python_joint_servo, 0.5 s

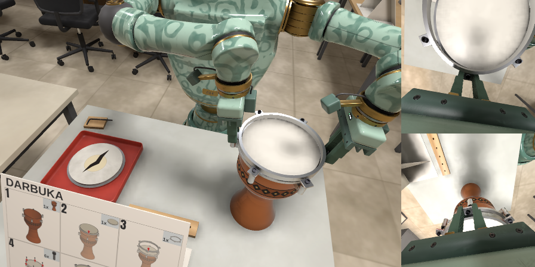R joints 104 -5 -83 69 130 -109 19, 489 112 323, 0 15 -99, -100 -1 0, 20. L joints 101 62 -80 99 141 -120 -10, 487 328 321, -1 -14 -99, -100 -1 1, 20. Torso joints 296. Base. Camera 895 109 732, -68 -12 -72, -23 97 5
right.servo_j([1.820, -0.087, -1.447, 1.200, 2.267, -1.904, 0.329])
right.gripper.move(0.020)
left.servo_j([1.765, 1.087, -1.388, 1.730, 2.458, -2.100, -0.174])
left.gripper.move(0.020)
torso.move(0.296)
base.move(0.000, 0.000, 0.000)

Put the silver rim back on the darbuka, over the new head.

right.servo_j([1.821, -0.087, -1.451, 1.228, 2.263, -1.897, 0.349])
right.gripper.move(0.000)
left.servo_j([1.759, 1.109, -1.385, 1.757, 2.458, -2.094, -0.175])
left.gripper.move(0.000)
